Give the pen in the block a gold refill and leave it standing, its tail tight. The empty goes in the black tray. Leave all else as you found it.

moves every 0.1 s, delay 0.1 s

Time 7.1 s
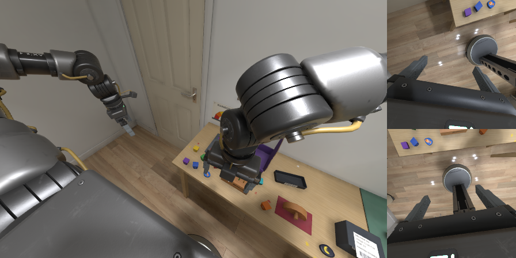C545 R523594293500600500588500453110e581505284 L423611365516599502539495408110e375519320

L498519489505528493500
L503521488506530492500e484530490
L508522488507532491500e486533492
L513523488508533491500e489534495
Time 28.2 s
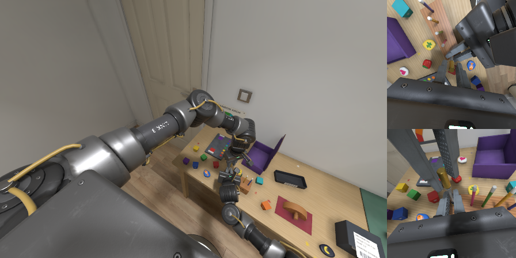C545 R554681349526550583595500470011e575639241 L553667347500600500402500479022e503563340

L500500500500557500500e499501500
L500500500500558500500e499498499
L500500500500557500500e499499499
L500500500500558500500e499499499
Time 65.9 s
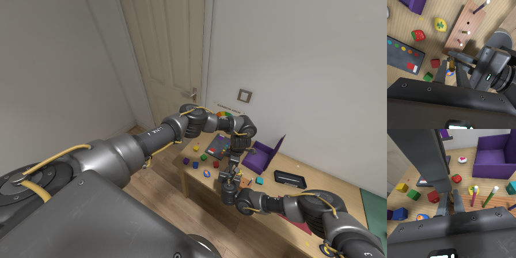C545 R554681349526550582595500470011e593607275 L553667347500600501478501403022e497577341

L500499501500445500500
L500499500500444500500e499502499
L500500499500448499485
L500500500500468499500e500501501
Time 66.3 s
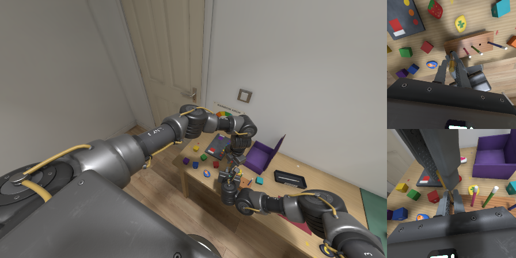C545 R554681349526550582595500470011e593607275 L553667347500600500555501417022e497577340

L499501500500492500500
L500499501500522500500
L500500500500545500500
L500500500500556500500
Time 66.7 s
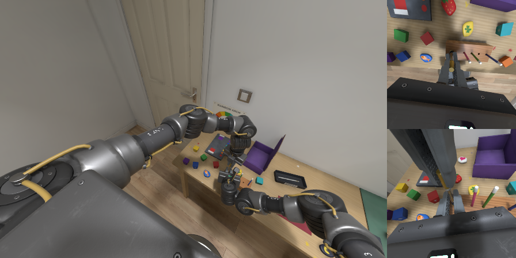C545 R554681349526550582595500470011e593607275 L553667347500600500568500426011e497577341

L500499500500558500500
L500500500500558500500e505484501
L500500500500557500500
L500499500501558500500
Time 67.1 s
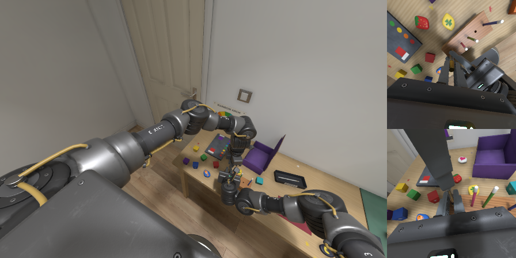C545 R554681349526550582595500470011e593607275 L553667347500600500492500400011e498572341

L500500500501558500500
L500500500500558500500
L500499500500558500500e508485498
L500499500500557500500
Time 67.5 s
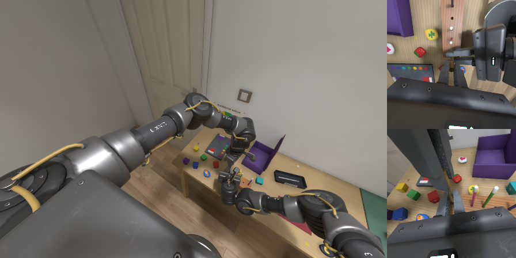C545 R554681349526550582595500470011e593607275 L553667347501600500421500439011e500566341

L500500500500557500500e504493498
L500500500500557500500e501498499
L500500500501557500500e501501500
L500499500501558500500e500500500
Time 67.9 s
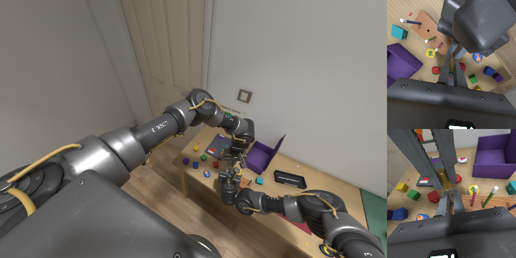C545 R554681349526550582595500470011e593607275 L553667347500600499402500517011e502563340

L500500500500557500500e500501500
L500500501500558500500e500500500
L500500500500558500500e500501500
L500499500500558500500e501500500
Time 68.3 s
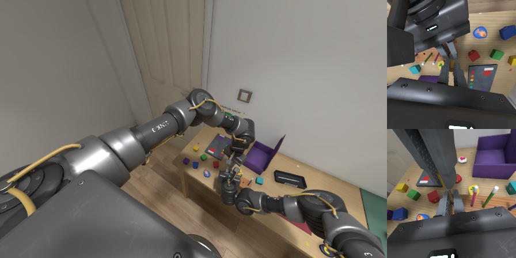C545 R554681349526550582595500470011e593607275 L553667347500600500446500584011e502563340

L500500500500558500500e499501500
L500500501500558500500e500499499
L500500500500558500500e500499499
L500500500500557500500e499502500
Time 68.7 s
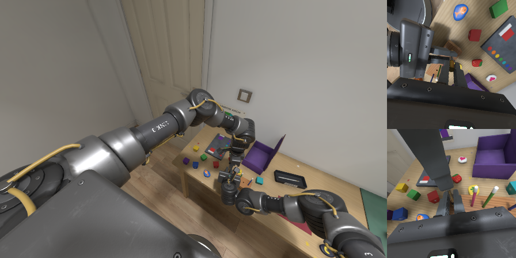C545 R554681350526550582595500470011e593607275 L553667347500600499537501593011e503563340

L499500500500558500500
L500499501500558500500e502496499
L500499501501554500500
L500500500501535500500
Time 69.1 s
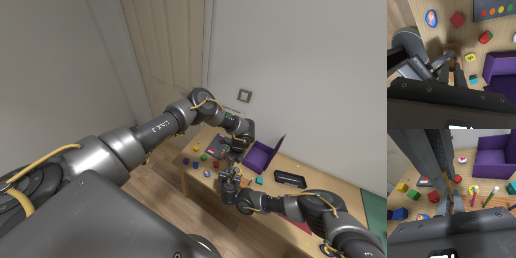C545 R554681350526550582595500470011e593607275 L553667347500600499589500545011e503562340

L500499500500514500500
hold
hold
L500500500500499500510
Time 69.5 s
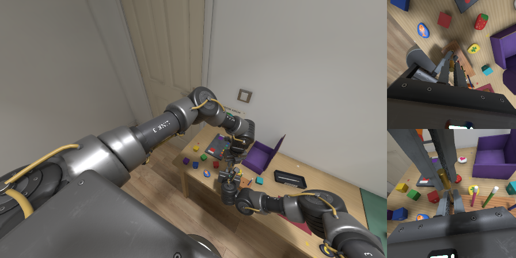C545 R554681350526550582595500470011e593607275 L553667347500600500599500515011e504560339

L500499500500495500500
L500499500501477500500
L500500499500459500500
L499501500500448500500
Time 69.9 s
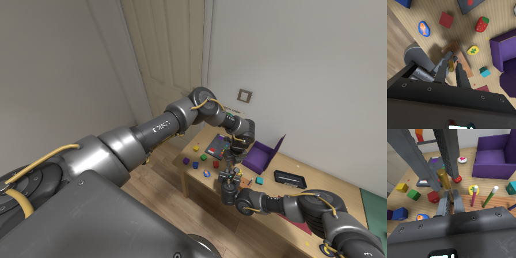C545 R554681349526550583595500470011e593607275 L553667347500600500596500528021e503561340

L499501500500447500500
L500500500500446500500
L500500500500447500500
L500500500500446500500
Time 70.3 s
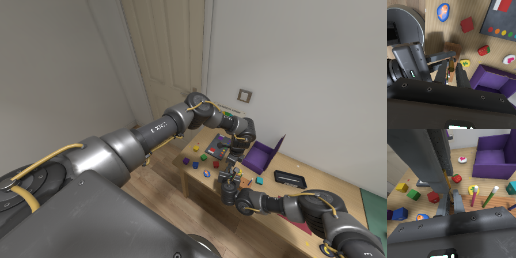C545 R554681349526550582595500470011e593607275 L553667347500600500541500591021e500568341

L500500500500447500500
L500500500500447500500
L500500499500447500500
L500500499500446500500
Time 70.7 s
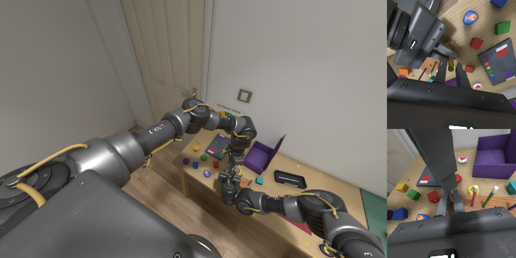C545 R554681349526550582595500470011e593607275 L553667347500600500475500597021e499572341

L500500500500446500500
L499500500500446500500e499506500
L500500500500447500500
L500500500500446500500e501500500
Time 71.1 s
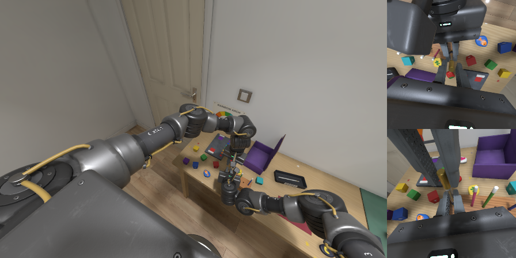C545 R554681349526550582595500470011e593607275 L553667347500600500414501552021e497577341

L500501500500446500500e501499500
L500499500500446500500
L500500500500446500500e502502499
L499500500500446500500e503498500
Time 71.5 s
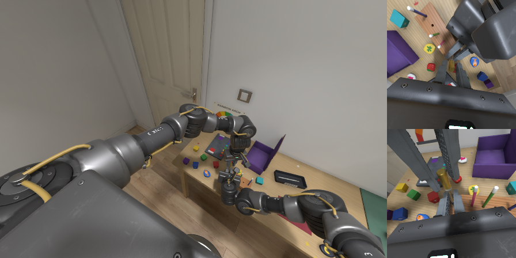C545 R554681349526550582595500470011e593607275 L553667347501600500403501477021e497577341

L501499500500447500500e501497500
L500500499500447500500e501499500
L500500500500447500500
L500500500500446500500e500501499
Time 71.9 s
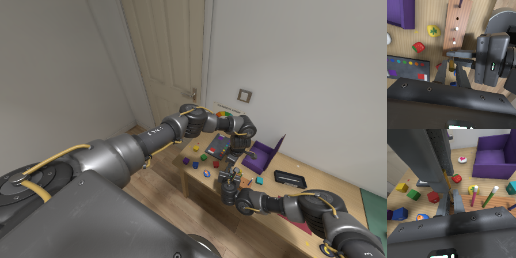C545 R554681349526550583595500470011e593607275 L553667347500600500447500415021e497577341

L499500500500446500500e500498500
L500499500500447500500e501497500
L500500500500446500500e499498500
L500500500500446500500e500499500
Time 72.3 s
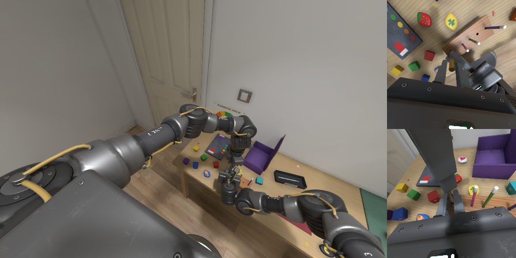C545 R554681349526550582595500470011e593607275 L553667347500600500530500405021e498577341

L500500500500450500485
L500500500500468500500e499502499
L500500499500493500500
L500499500500522500500
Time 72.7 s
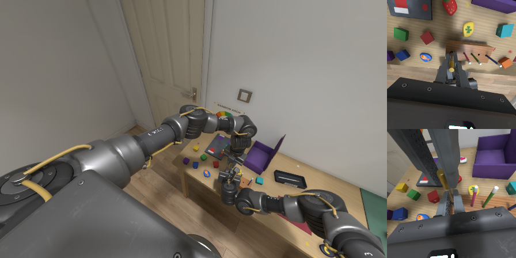C545 R554681349526550582595500470011e593607275 L553667347500600500576501435012e497577340

L500500500500545500500
L500499500500556500500
L500499500500557500500e503485502
L500500500500558500500
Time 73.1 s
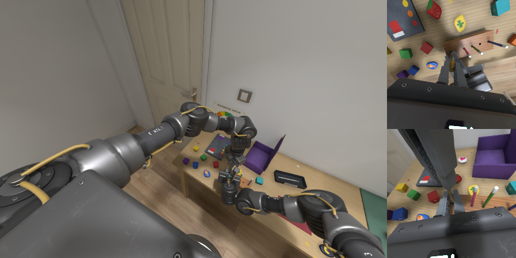C545 R554681349526550582595500470011e593607275 L553667347500600500524500403012e498573341

L500499500500557500500
L500499500500558500500
L500500500500557500500e507484499
L500500500500558500500
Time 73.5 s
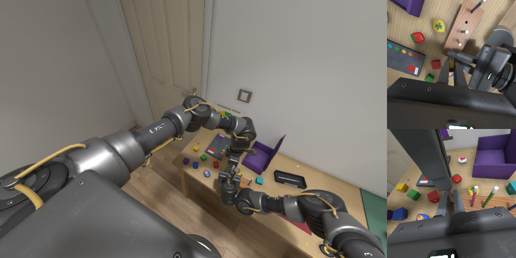C545 R554681349526550582595500470011e593607275 L553667347500600500454500411012e500569341

L500499500500558500500
L500499500500558500500e505490498
L500499500500558500500e502496499
L500500500500557500500e501499499
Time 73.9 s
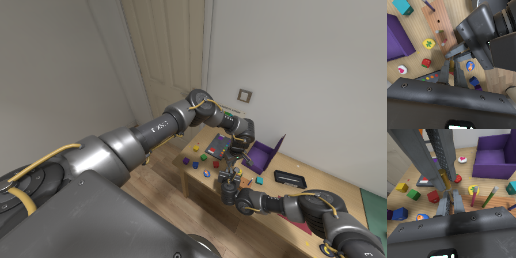C545 R554681349526550582595500470011e593607275 L553668347500600500403500475012e502563340

L500500500500558500500e500502500
L500499500500558500500e500500500
L500500500500557500500e500501500
L500499500500557500500e500500500
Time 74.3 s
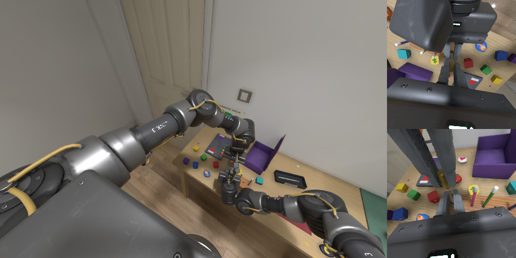C545 R554681349526550582595500469011e593607275 L553667347500600500416500555012e502563340

L500499500500557500500e500501500
L499499500500558500500e501498500
L500500500500558500500e500499499
L500500500500558500500e501499499
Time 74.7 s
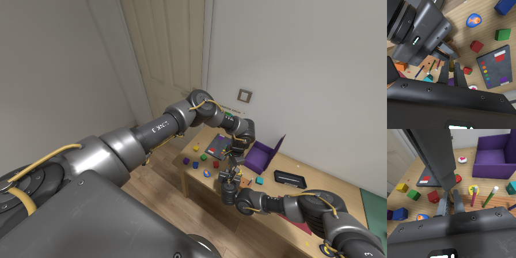C545 R554681349526550582595500470011e593607275 L553668347500600500484500599012e502563340

L500499500500557500500e500500500
L500499500500557500500e500500500
L500500500500557500500e499501500
L500499500500558500500
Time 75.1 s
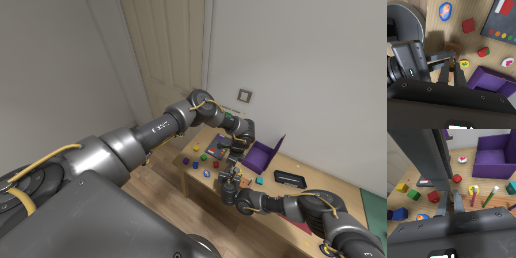C545 R554681349526550582595500470011e593607275 L553668347500600500563501578012e502563340

L500499500500554500500
L500499500500535500500
hold
hold
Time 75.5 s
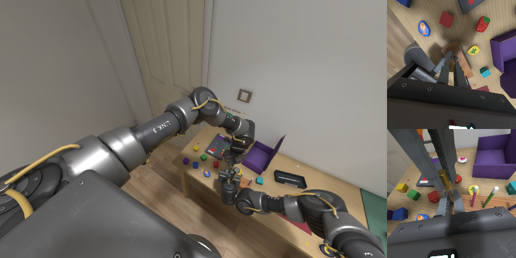C545 R554681349526550582595500470011e593607275 L553668347500600500599500517012e504560339

hold
hold
hold
hold
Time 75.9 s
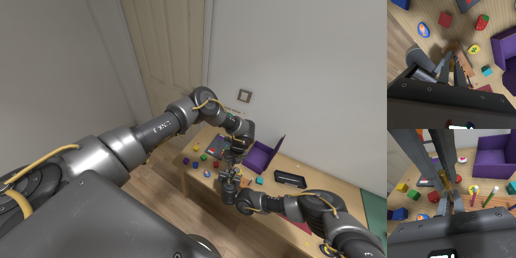C545 R554681349526550582595500470011e593607275 L553668347500600500599500517012e504560339

hold
L500499500501500500510
L500499500501495500500
L500498500500476500500
L499499500499456500500
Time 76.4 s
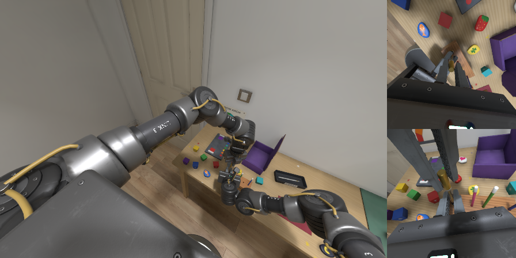C545 R554681349526550583595500470011e593607275 L553667347500600501598500520022e504560339

L499501500500446500500
L500501500500443500500
L500500500500443500500
L500500500500442500500
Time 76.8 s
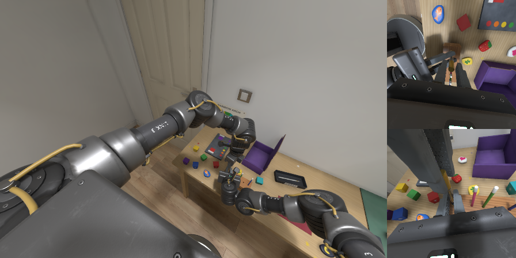C545 R554681349526550582595500470011e593607275 L553667347500600500552500585022e501567341

L500500500500443500500
L499500500500443500500
L500500500501442500500
L500500499500443500500
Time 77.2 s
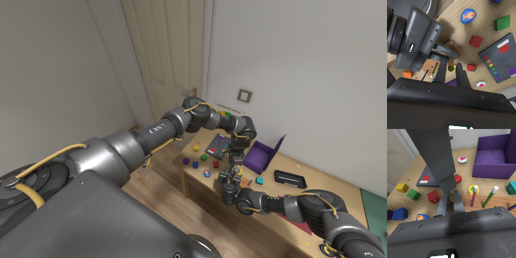C545 R554681349526550582595500470011e593607275 L553667347500600499483501598022e499571341

L500500499500443500500
L500500500500443500500
L500501500500443500500e500505499
L500500500500442500500e501498500
